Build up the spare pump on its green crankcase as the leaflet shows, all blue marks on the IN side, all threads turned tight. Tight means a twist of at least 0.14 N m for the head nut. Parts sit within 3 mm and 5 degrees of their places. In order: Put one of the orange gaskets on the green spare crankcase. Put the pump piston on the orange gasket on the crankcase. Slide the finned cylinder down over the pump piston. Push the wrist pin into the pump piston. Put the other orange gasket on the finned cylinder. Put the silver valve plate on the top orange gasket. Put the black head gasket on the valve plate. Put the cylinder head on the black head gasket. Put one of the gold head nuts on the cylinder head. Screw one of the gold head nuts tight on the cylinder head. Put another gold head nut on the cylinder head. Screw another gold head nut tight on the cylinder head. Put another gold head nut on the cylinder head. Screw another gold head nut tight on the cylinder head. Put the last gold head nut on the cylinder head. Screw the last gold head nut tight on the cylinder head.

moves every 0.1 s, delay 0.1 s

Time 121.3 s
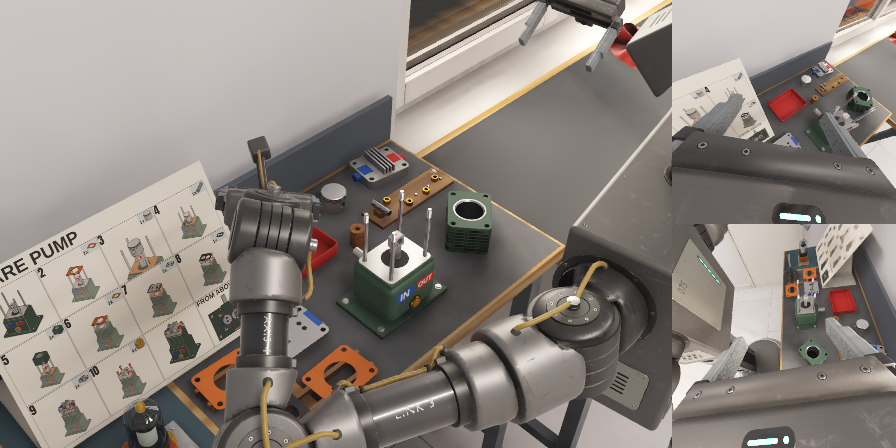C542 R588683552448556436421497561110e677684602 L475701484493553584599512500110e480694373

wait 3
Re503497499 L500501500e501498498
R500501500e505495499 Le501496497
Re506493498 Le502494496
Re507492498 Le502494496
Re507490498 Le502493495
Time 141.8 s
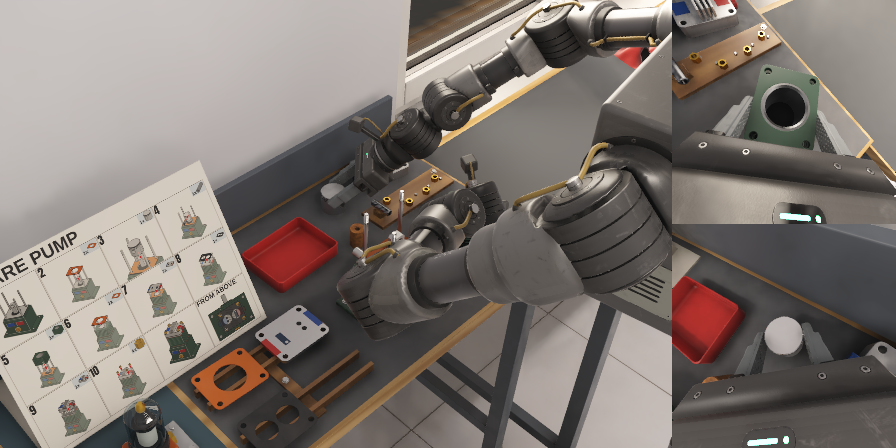C542 R497774571429570503504500600049e597689582 L562770551506571570600501490082e516716450

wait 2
L501487499500502499490
L501473497500505499500
L501452494502509499500
L500438488503513499500
L499432483503515499500
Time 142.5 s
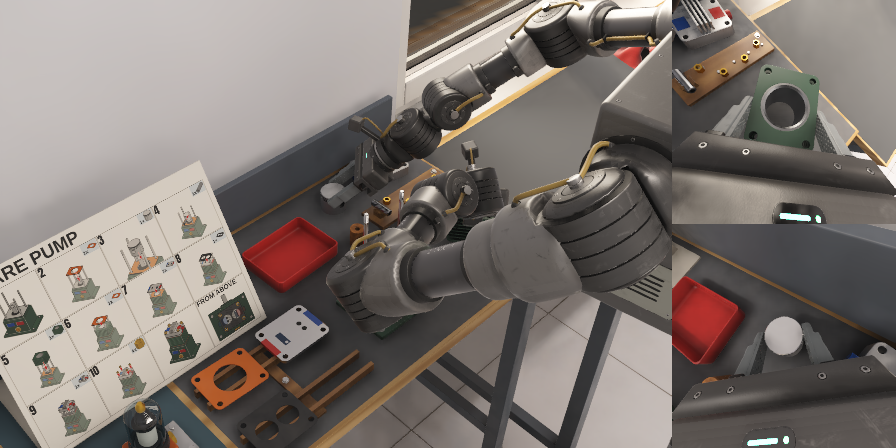C542 R497774571429570503504500600049e597689582 L563760549513572568598500482082e512713451

L496433480503516499500
L493439478504516498500
L489441476504517498500
L484443473503517498500
R501498499 L480446470503517498500
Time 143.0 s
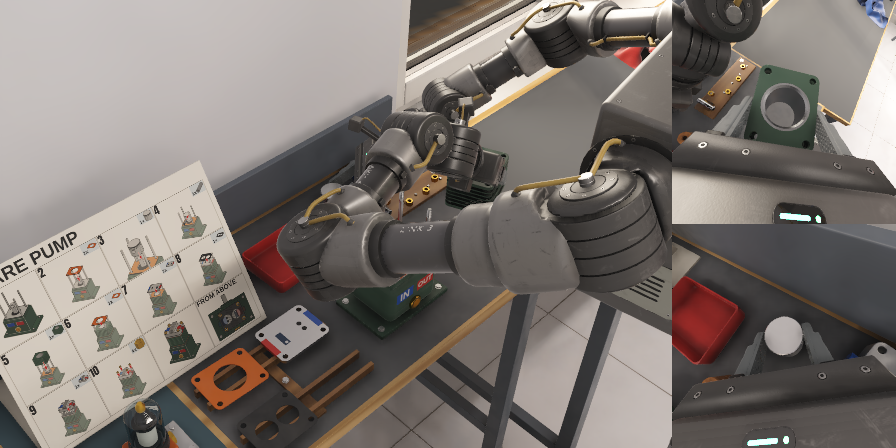C542 R497774571429570503504500600049e597689582 L561733539532570564590498457082e496695449

R502488498 L474451468503517497500
R503476495 L468457466503517498500
R508463486500500500500 L462465465502515499500
R514457475499499500500 L458472463502513499500
R518454468 L455479464502508500500
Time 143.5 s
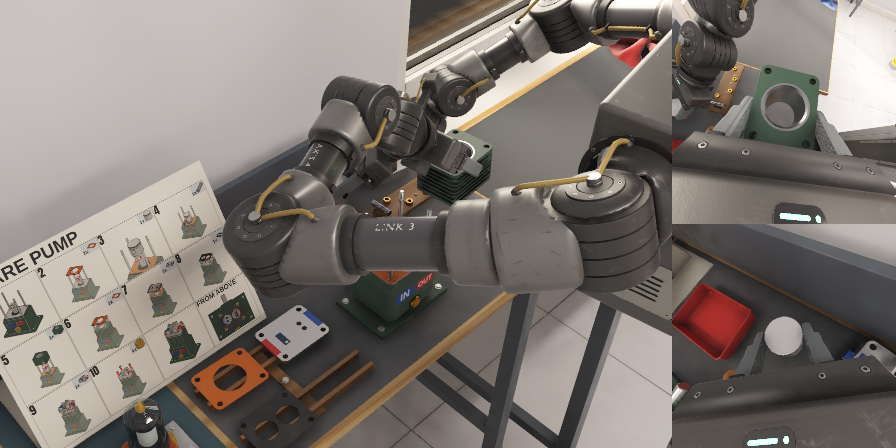C542 R500764568429571503504500600049e599684586 L545712520553568550572496431082e481678434

R518456465498499501500 L452485465
R517457462 L450491465502501501500
R515457461498500500500 L449497465501500501500
R513457460498500500500 L450500465501499502500
R513457460e486476499 L449502465
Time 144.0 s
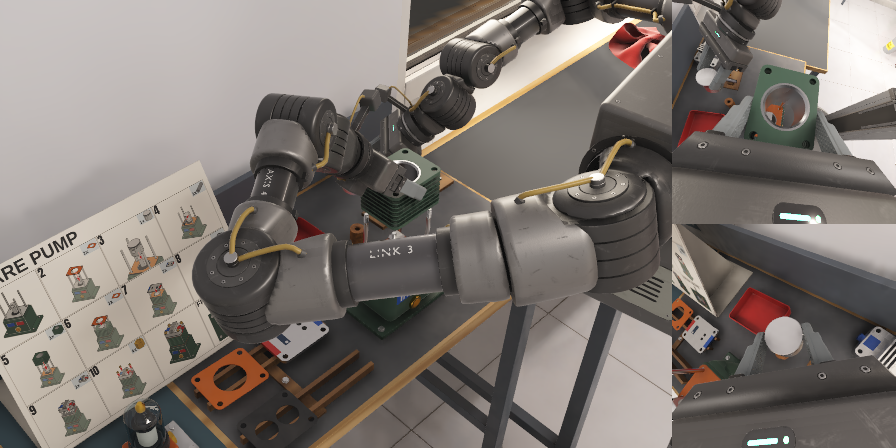C542 R508745552429570500503503600049e603674592 L524709504554569548568497427082e476670411

R512458460e479473495 L450504465501499502500
R511458459499500500500e473471490 L453506465501499502500
R510462457e466469484 L461505470501499502500
R511467454500501500500e457468474 L470503476
R513482452502502500500e448472461 L484499487
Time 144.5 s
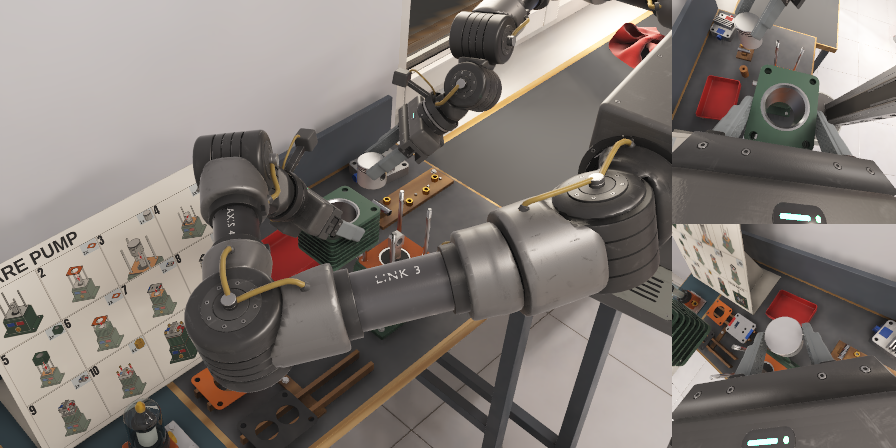C542 R514723530429570499503505600049e592660589 L499714485551572548569500428082e476666392

R516499452503503500500e443480449
R518520460503503500500e452497448
R518533470503502500500e462505453 L501495500
R514534483e479510470
R508525493501501500500
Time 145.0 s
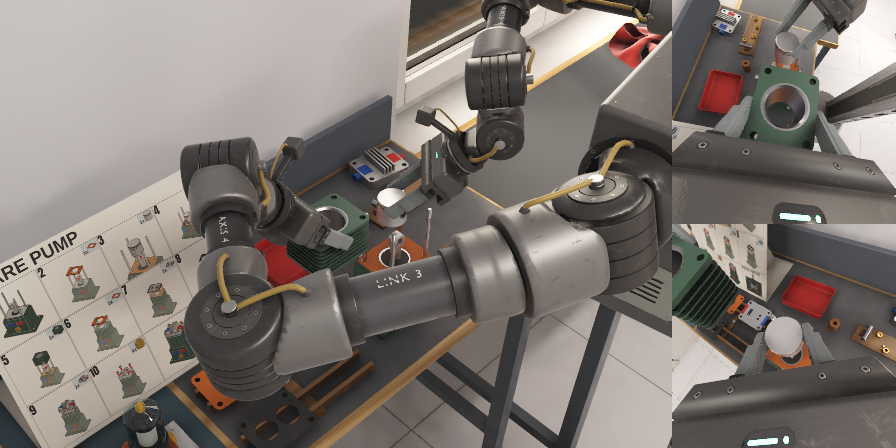C542 R522729511429570505507500600049e570654567 L496715483550572548569500428082e477666389

R504513498 L501495500
R503505499
hold
hold
hold
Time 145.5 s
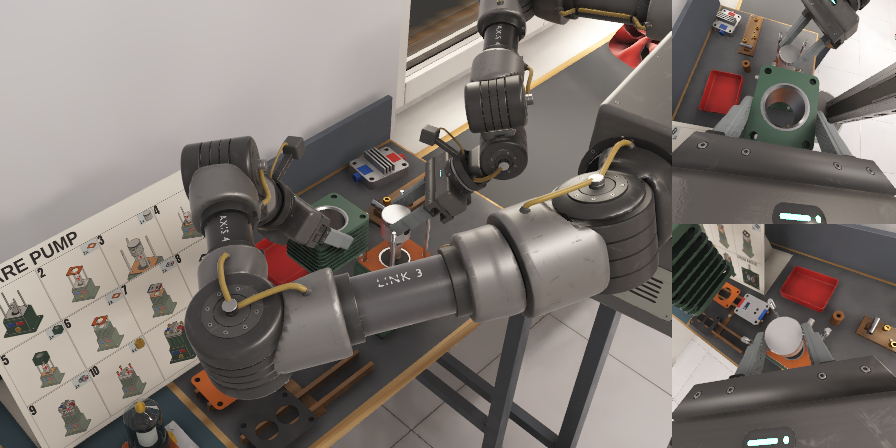C542 R523735510429570505508500600049e567658563 L496715483550572548569500428082e477666389

hold
hold
hold
R502498500
hold
R502498500
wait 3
R502500499
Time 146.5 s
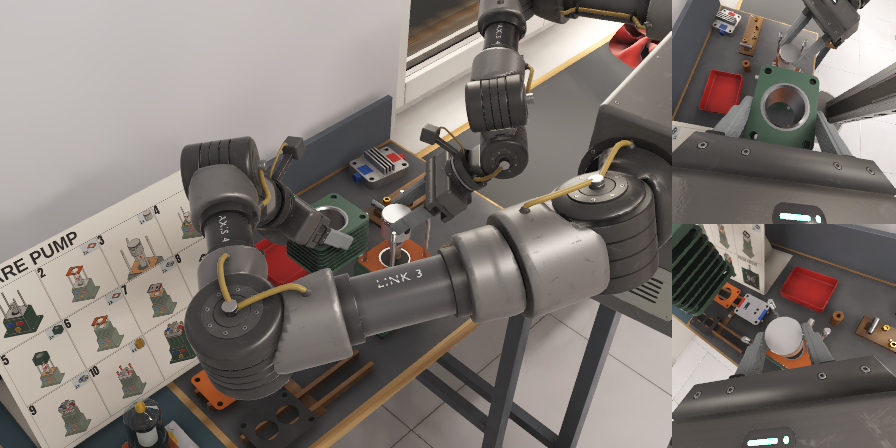C542 R524734510429570505508500600049e567658563 L496715483550572548569500428082e477666389

R502502500
R502504500
R502504500
R502504500
R502505500
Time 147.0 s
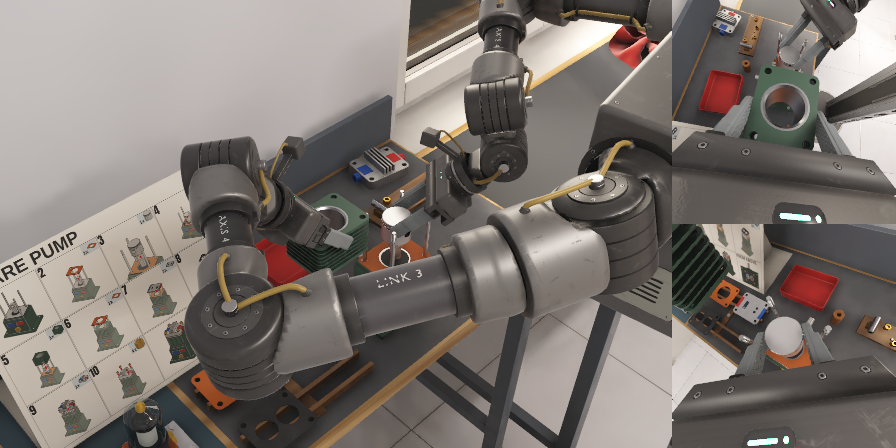C542 R524736510429570505508500600049e568659563 L496715483550572548569500428082e477666389

R502505500
R502504499
R501503500
hold
hold
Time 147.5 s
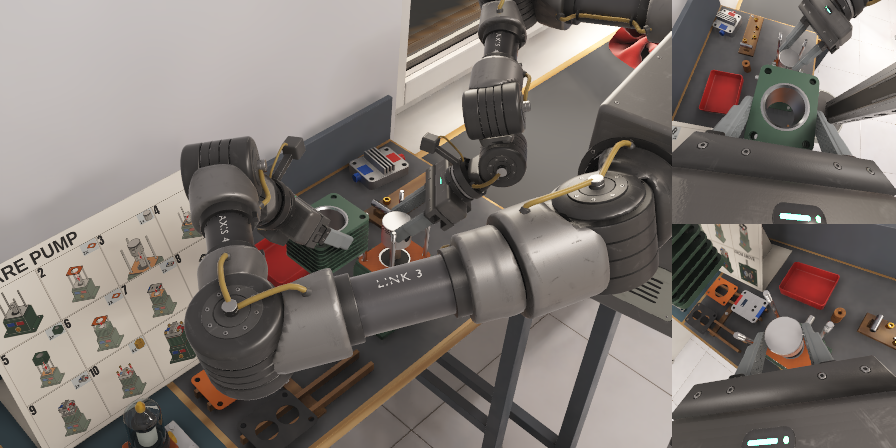C542 R524739510429570505508500600049e569662564 L496715483550572548569500428082e477666389

hold
R502506499
R502513499
R502514500
R501509500
R501504500
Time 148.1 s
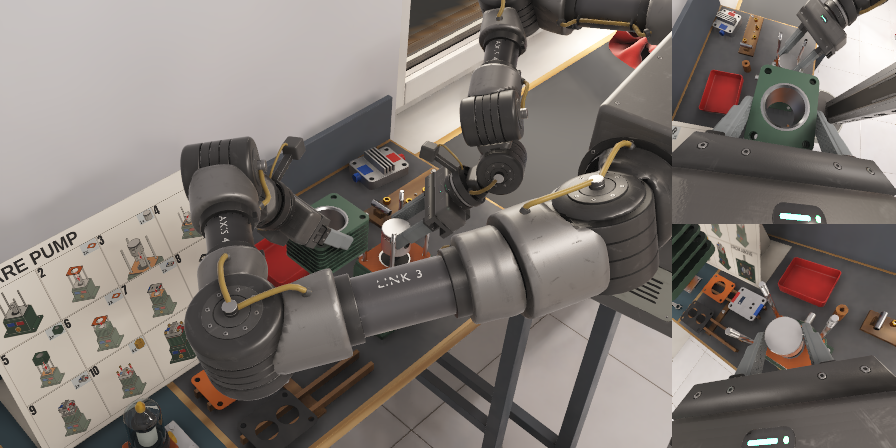C542 R524743510429570506508500600049e571666566 L496715483550572548569500428082e477666389

R502501499
hold
hold
hold
R501499500
hold
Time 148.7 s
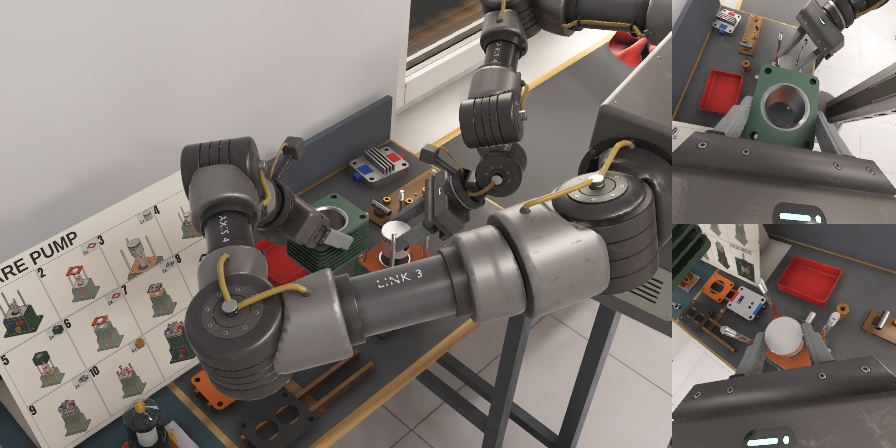C542 R524744510429570505508500600049e571667566 L496715483550572548569500428082e477666389

hold
hold
R501499500500500501510
R501499500500500501509
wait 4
R505490499500500499500
